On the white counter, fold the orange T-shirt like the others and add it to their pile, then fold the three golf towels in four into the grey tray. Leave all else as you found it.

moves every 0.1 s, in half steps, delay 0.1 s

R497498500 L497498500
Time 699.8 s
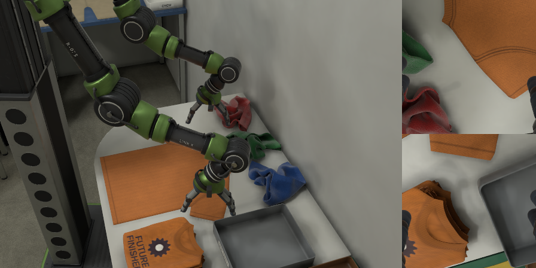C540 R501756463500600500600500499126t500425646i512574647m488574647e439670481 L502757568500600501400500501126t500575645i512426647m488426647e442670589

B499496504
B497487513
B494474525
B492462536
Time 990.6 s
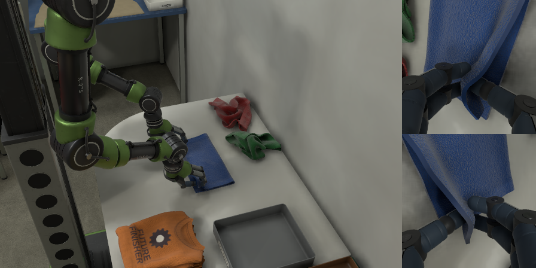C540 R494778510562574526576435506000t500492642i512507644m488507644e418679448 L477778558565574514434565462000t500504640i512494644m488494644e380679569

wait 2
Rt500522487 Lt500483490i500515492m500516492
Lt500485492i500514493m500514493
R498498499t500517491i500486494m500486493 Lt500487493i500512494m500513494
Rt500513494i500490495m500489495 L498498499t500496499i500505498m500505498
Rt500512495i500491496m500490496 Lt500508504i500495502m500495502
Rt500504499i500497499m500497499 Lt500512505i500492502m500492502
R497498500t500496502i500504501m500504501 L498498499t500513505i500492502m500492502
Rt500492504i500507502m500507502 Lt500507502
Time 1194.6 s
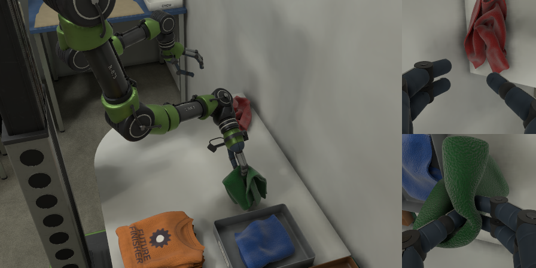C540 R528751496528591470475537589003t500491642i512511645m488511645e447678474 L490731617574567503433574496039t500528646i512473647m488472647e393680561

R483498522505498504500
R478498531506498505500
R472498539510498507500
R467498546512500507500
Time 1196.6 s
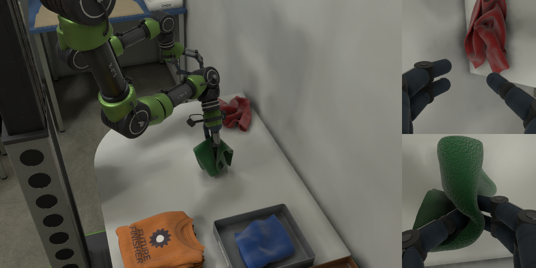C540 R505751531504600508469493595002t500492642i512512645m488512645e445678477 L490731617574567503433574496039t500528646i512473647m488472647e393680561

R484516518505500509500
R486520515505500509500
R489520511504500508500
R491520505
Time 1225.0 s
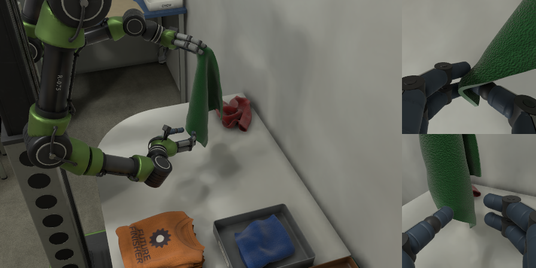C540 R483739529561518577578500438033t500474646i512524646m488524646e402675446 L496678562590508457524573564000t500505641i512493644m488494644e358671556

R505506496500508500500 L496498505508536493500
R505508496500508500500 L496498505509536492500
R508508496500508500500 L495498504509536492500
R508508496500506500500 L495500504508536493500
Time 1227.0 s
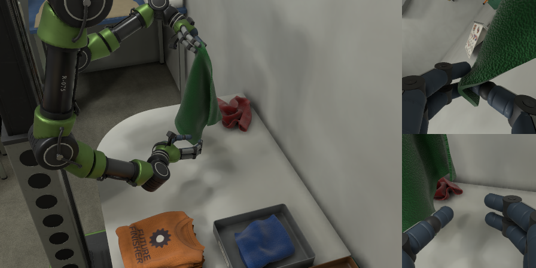C540 R489745526572518567568500426034t500474646i512525647m488525646e405676446 L493678564538508408574557536000t500505641i512493644m488494644e390680559

hold
hold
hold
hold
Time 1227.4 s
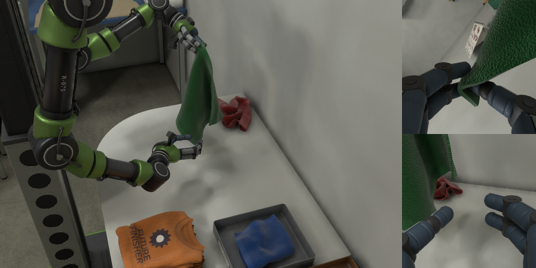C540 R488745526572518567568500426034t500474646i512525647m488525646e405676446 L493678564538508408574557536000t500505641i512493644m488494644e390680559

hold
hold
hold
hold
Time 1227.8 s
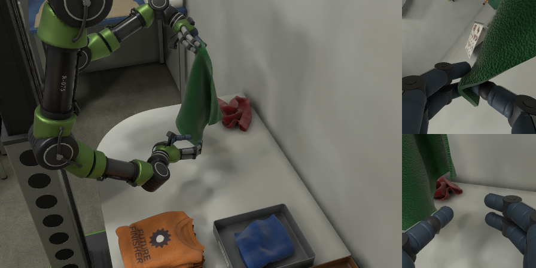C540 R488745526572518567568500426034t500474646i512525647m488525646e405676446 L493678564538509408574557536000t500505641i512493644m488494644e390680559

hold
hold
hold
hold
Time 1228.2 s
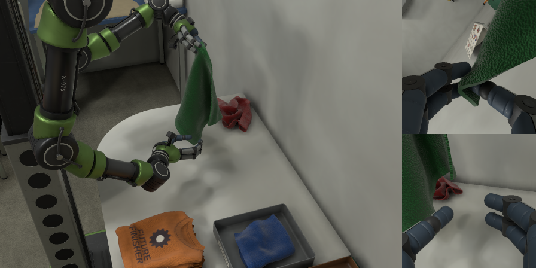C540 R488745526572518567568500426034t500474646i512525647m488525646e405676446 L493678564538509408574557536000t500505641i512493644m488494644e390680559

hold
hold
hold
hold
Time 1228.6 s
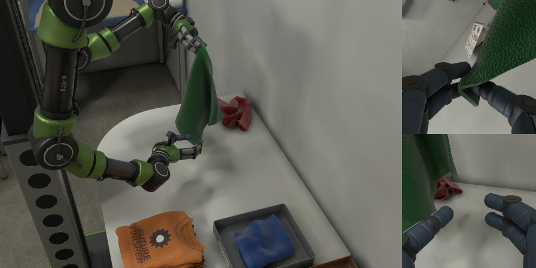C540 R488745526572518567568500426034t500474646i512525647m488525646e405676446 L493678564538509408574557536000t500505641i512493644m488494644e390680559

hold
R499498502
R503496510
R506494522
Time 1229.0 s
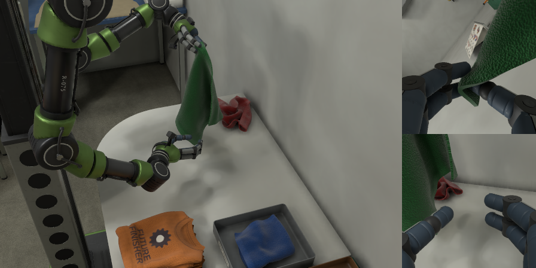C540 R488745526572518567568500426034t500474646i512525647m488525646e405676446 L493678564538509408574557536000t500505641i512493644m488494644e390680559

R514488538501502498500
R518486552
R520484559500504500500 L498500499
R524486561
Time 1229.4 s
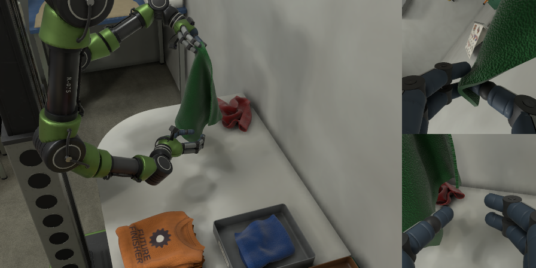C540 R491743532573517566567500426034t500474646i512525647m488525646e409676444 L493678564538509408574557536000t500505641i512493644m488494644e390680559

R526486558500504500500
R530488553t500501500
R533490548i500499500m500499500
R536494545i500499500m500500501
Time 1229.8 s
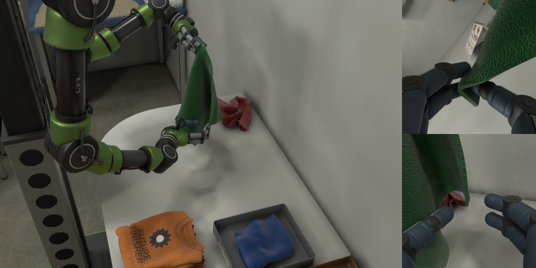C540 R495742541574517564565500424034t500474646i512525647m488525646e416678446 L493678564538509408574557536000t500505641i512493644m488494644e390680559

R540496540t500504499i500497500m500497500
R540496536t500501500i500498500m500498500
R535498530i500499500
R527496521
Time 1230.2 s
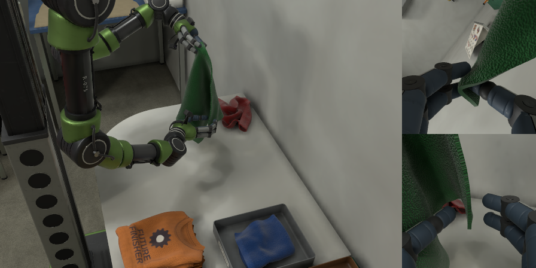C540 R503741549575517564565500424029t500477645i512523646m488523647e422680451 L493678564538509408574557536000t500505641i512493644m488494644e390680559

R516498512
hold
hold
hold
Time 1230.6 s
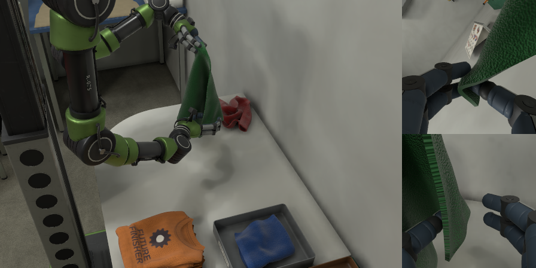C540 R506741551575517564565500424030t500476646i512523646m488523647e425680454 L493678564538508408574557536000t500505641i512493644m488494644e390680559

hold
hold
hold
R497498498
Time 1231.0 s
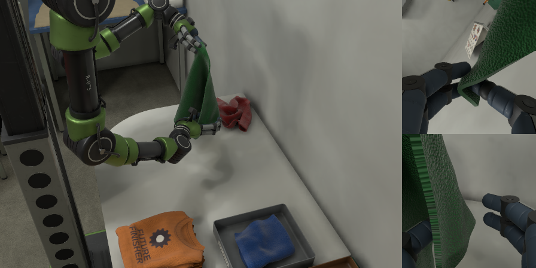C540 R506741551575517564565500424030t500476646i512523646m488523647e425680454 L493678564538508408574557536000t500505641i512493644m488494644e390680559

hold
hold
hold
hold
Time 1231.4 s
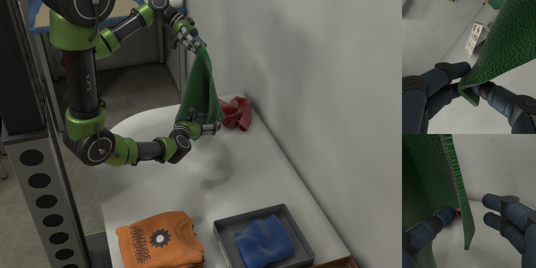C540 R505741551575517564565500424030t500476646i512523646m488523647e425680454 L493678564538508408574557536000t500505641i512493644m488494644e390680559

R498500499
hold
hold
hold
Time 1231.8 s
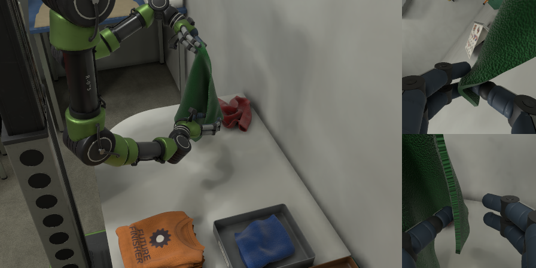C540 R505741551575517564565500424030t500476646i512523646m488523647e425680454 L493678564538508408574557536000t500505641i512493644m488494644e390680559

hold
hold
hold
hold
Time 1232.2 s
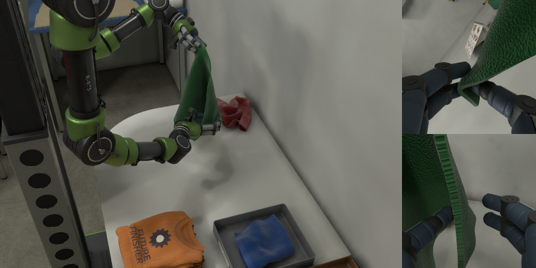C540 R506741551575517564565500424030t500476646i512523646m488523647e425680454 L493678564538508408574557536000t500505641i512493644m488494644e390680559

hold
hold
hold
hold
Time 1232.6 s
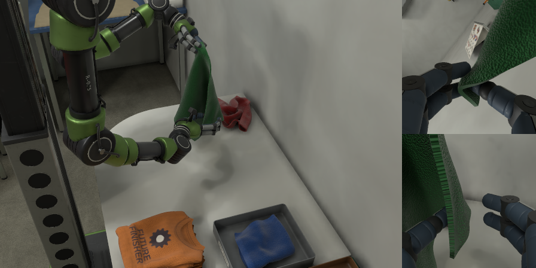C540 R506741551575517564565500424030t500476646i512523646m488523647e425680454 L493678564538508408574557536000t500505641i512493644m488494644e390680559

hold
hold
hold
hold
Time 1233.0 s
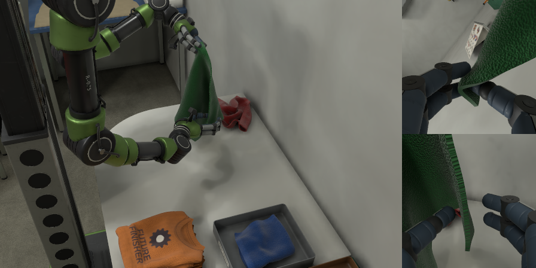C540 R506741551575517564565500424030t500476646i512523646m488523647e425680454 L493678564538508408574557536000t500505641i512493644m488494644e390680559

hold
hold
hold
hold
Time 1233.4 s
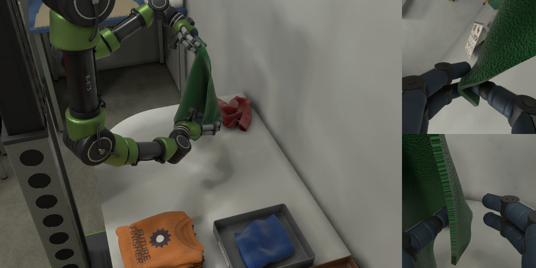C540 R506741551575517564565500424030t500476646i512523646m488523647e425680454 L493678564538508408574557536000t500505641i512493644m488494644e390680559

hold
hold
hold
hold
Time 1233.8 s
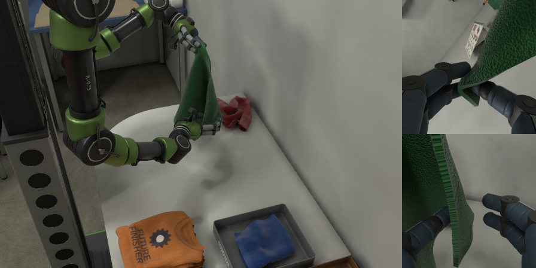C540 R506741551575517564565500424030t500476646i512523646m488523647e425680454 L493678564538508408574557536000t500505641i512493644m488494644e390680559

hold
hold
hold
hold
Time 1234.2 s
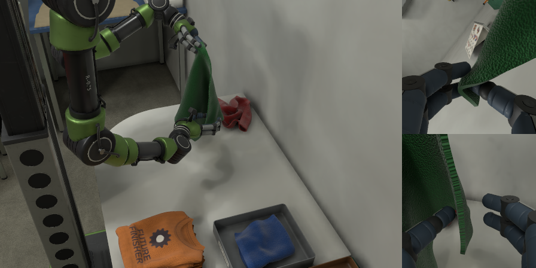C540 R506741551575517564565500424030t500476646i512523646m488523647e425680454 L493678564538508408574557536000t500505641i512493644m488494644e390680559

hold
hold
hold
hold
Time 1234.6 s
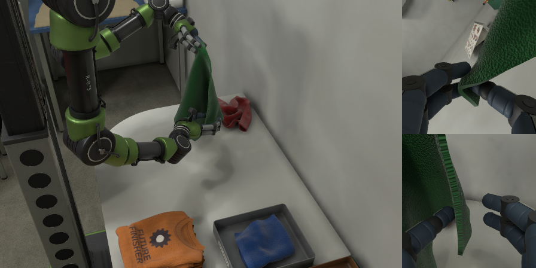C540 R506741551575517564565500424030t500476646i512523646m488523647e425680454 L493678564538508408574557536000t500505641i512493644m488494644e390680559

hold
Rt500502500i500498500m500498500
Rt500504499i500497499m500497499
Rt500503500i500498500m500497500
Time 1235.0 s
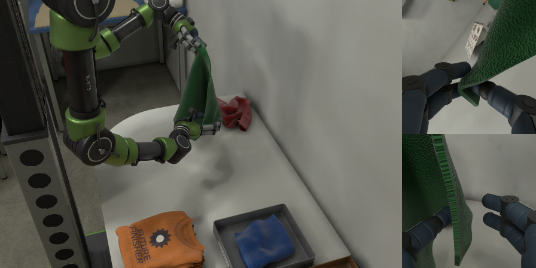C540 R506741551575517564565500424028t500477646i512522646m488522647e425680454 L493678564538508408574557536000t500505641i512493644m488494644e390680559

Rt500505498i500496499m500496499
Rt500513495i500490497m500489497
Rt500502500i500499500m500499500
Rt500506499i500496499m500495499
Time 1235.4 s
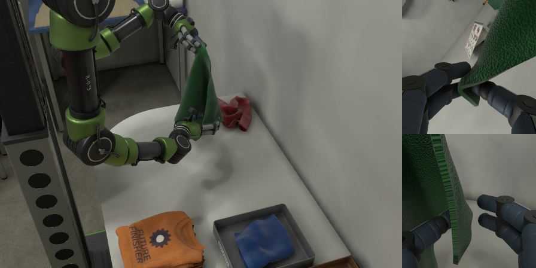C540 R506741551575517564565500424012t500486642i512515645m488515645e425680454 L493678564538508408574557536000t500505641i512493644m488494644e390680559

Rt500496502i500502501m500502501
R497498500t500505498i500495499m500494499
Rt500496502i500501502m500502501
Rt500507498i500495499m500494499
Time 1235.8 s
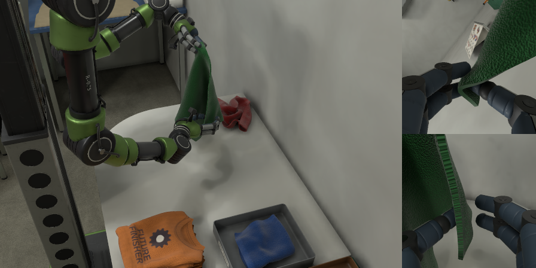C540 R505741551575517564565500424012t500486643i512515645m488514645e425680454 L493678564538508408574557536000t500505641i512493644m488494644e390680559

Rt500497502i500501501m500501501
Rt500504499i500496499m500496499
Rt500496502i500501501m500503501
Rt500499501i500499501m500500501
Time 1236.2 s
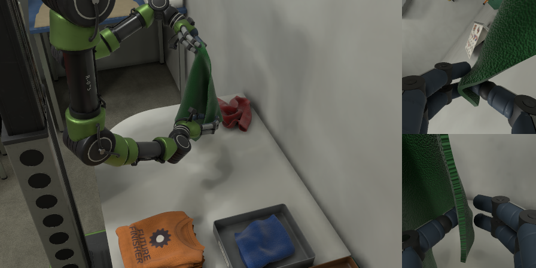C540 R505741551575517564565500424007t500488644i512513645m488512645e425680454 L493678564538508408574557536000t500505641i512493644m488494644e390680559

Rt500501500i500499500m500499500
Rt500500501i500499501m500499501
Rt500506498i500496499m500496499
Rt500500501i500499501m500499501
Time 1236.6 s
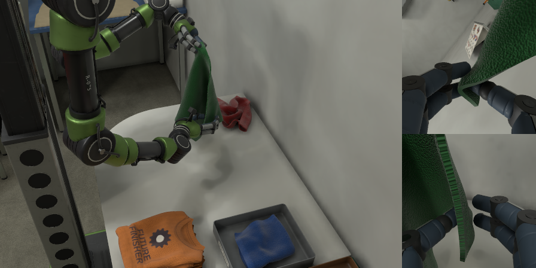C540 R505741551575517564565500424008t500487645i512512646m488512646e425680454 L493678564538508408574557536000t500505641i512493644m488494644e390680559

Rt500503499i500497499m500497499
Rt500510496i500491497m500491497
Rt500518490i500485493m500485493
Rt500517491i500486494m500486494
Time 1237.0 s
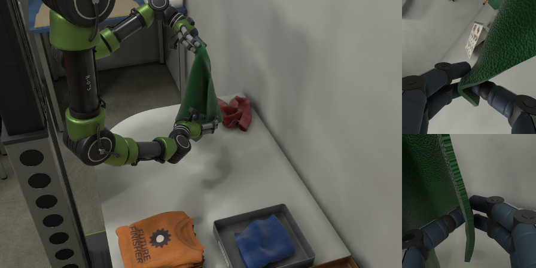C540 R505741551575517564565500424000t500492644i512508645m488508645e425680454 L493678564538508408574557536000t500505641i512493644m488494644e390680559

R497498500t500523486i500481490m500481490
Rt500524485i500480490m500480490
hold
Ri500481490
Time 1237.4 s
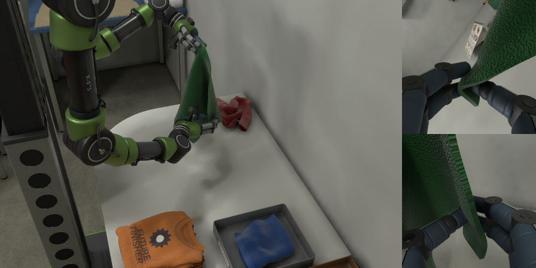C540 R505741551575517564565500424000t500494642i512506644m488506645e425680454 L493678564538508408574557536000t500505641i512493644m488494644e390680559

hold
hold
hold
hold
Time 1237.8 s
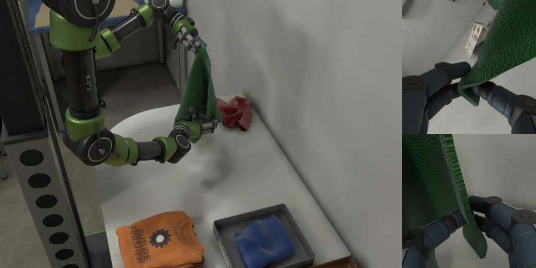C540 R505741551575517564565500424000t500494642i512506644m488506645e425680454 L493678564538508408574557536000t500505641i512493644m488494644e390680559

hold
hold
hold
hold
hold
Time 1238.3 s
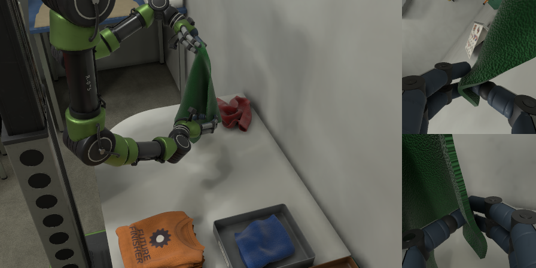C540 R505741551575517564565500424000t500494642i512506644m488506645e425680454 L493678564538508408574557536000t500505641i512493644m488494644e390680559

hold
hold
hold
hold
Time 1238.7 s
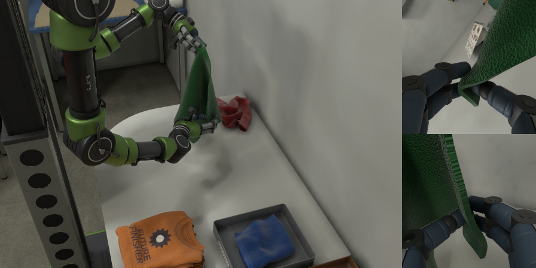C540 R505741551575517564565500424000t500494642i512506644m488506645e425680454 L493678564538508408574557536000t500505641i512493644m488494644e390680559

hold
R499498494496500499500 L497498500
R501496488494500498500 L499498502
R507490478490498497500 L500498503503500500500
R513484470485496496500 L501498506506498499500
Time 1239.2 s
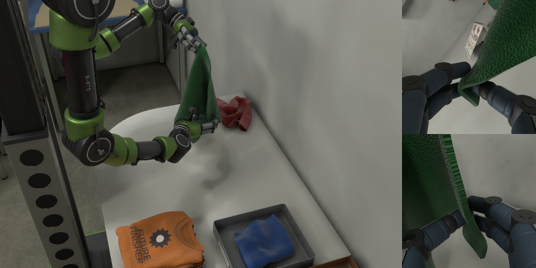C540 R506740550575518564565498424000t500494642i512506644m488506645e424680453 L493678564538509408574557536000t500505641i512493644m488494644e390680559

R518478461478494496500 L502498507508498499500
R522474451474494495500 L505500509508498499500
R525472444470494492500 L507500510508498499500
R528470441466494492500 L507502510510496497500
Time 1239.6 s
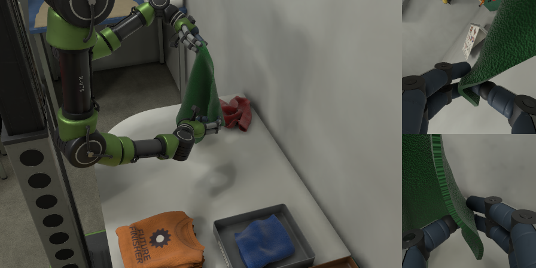C540 R509737544573524564568487428000t500494642i512506644m488506645e420679451 L494678565539512409574555539000t500505641i512493644m488494644e391680560

R529468439465492490500 L508506509510496497500
R529466439463492492500 L508508509511496499500
R528466441463492492500 L511512509511496499500
R526466440463492492500 L512514507511496499500
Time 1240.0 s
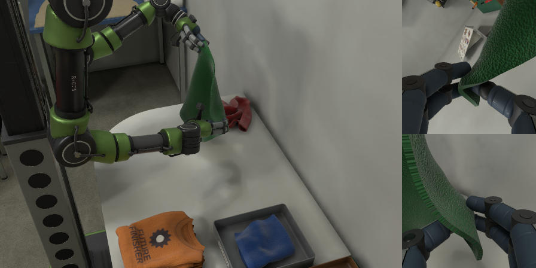C540 R513732534571533562570471435000t500494642i512506644m488505645e414679451 L496679567541517410574552543000t500505641i512493644m488494644e391680560

R525464441463492492500 L512518504510496497500
R525464444463492492500m500481489 L512524504511496499500
R526464447465494490500 L512528504511496499500
R525466448465494490500 L513530503511498499500
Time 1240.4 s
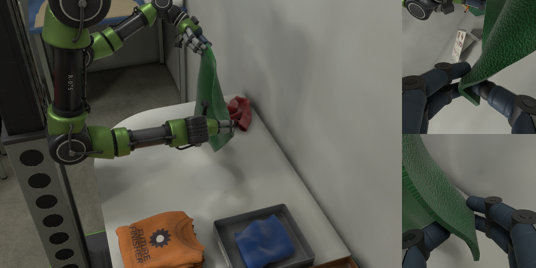C540 R518727524570543558572455447000t500494642i512506644m488505645e412678453 L498683568543522412573548548000t500505641i512493644m488494644e392680561

R523466450466492492500 L514532501511496499500
R522466451465492493500 L514534498510496497500
R521466453465492493500 L515540497510496497500
R520466455463492492500 L516542495511496499500
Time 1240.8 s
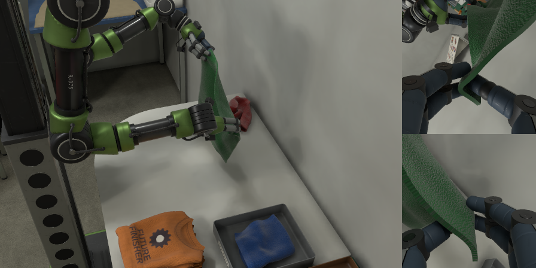C540 R522721516569551552572443460000t500494642i512506644m488505645e413679455 L501688569545526415573545552000t500505641i512493644m488494644e391680561

R520468457463492492500 L516544492511496499500
R519468459463492492500 L517548491511496499500
R518470461463492492500 L519550489511496499500
R517470465466492492500 L518552486510496500500
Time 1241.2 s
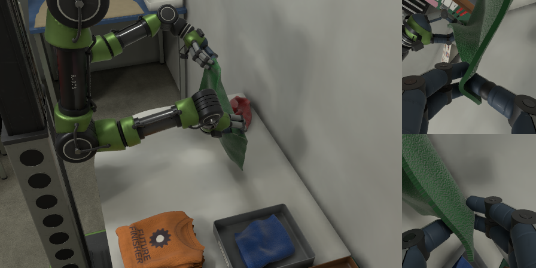C540 R525717510569557545571434475000t500494642i512506644m488505644e416679456 L504695568547530417572541555000t500505641i512493644m488494644e391680561

R516472469466494492500 L519550485508496499500
R515474471468494493500 L518548483508496499500
R511476476472494494500 L517542485508498499500
R509480479476494495500 L514536485508498499500
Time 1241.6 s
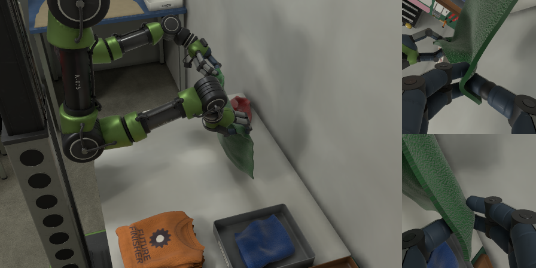C540 R528712503570562535568427493000t500495642i512506644m488505644e420680457 L508705565548535420571537559000t500505641i512493644m488494644e390680562

R505486486481496495500 L510528490
R503490490 L506520492504498498500
R501494496492498497500
hold
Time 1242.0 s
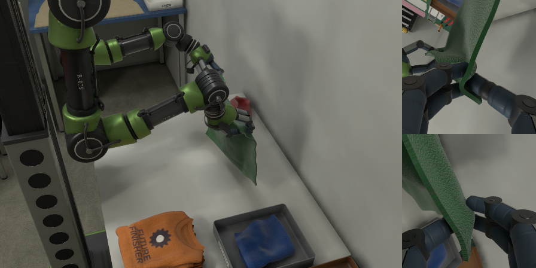C540 R529710501570564530567426502000t500495642i512506644m488505644e422680457 L510710563549537421571535561000t500505641i512493644m488494644e390680562

R498498499
hold
hold
hold
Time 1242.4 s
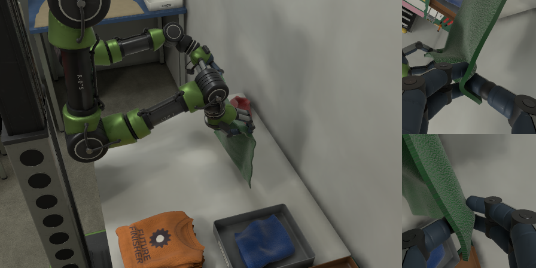C540 R529710501571564530566425503000t500495642i512506644m488505644e422680457 L510710563550537421571535561000t500505641i512493644m488494644e390680562

hold
hold
hold
hold
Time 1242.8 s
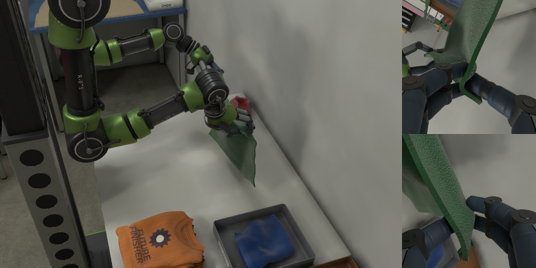C540 R529710501571564530566425503000t500495642i512506644m488505644e422680457 L510710563550537421571535561000t500505641i512493644m488494644e390680562

hold
hold
hold
hold
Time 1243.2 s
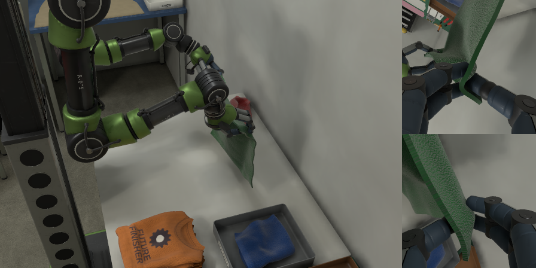C540 R529710501571564530566425503000t500495642i512506644m488505644e422680457 L510710563550537421571535561000t500505641i512493644m488494644e390680562

hold
hold
hold
hold
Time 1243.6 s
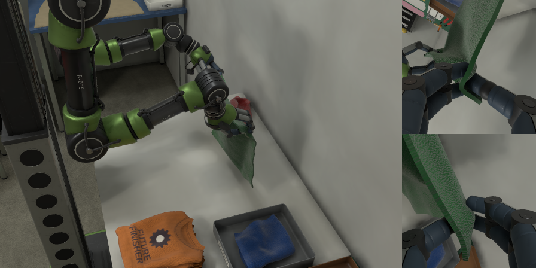C540 R529710501571564530566425503000t500495642i512506644m488505644e422680457 L510710563550537421571535561000t500505641i512493644m488494644e390680562

hold
hold
hold
hold
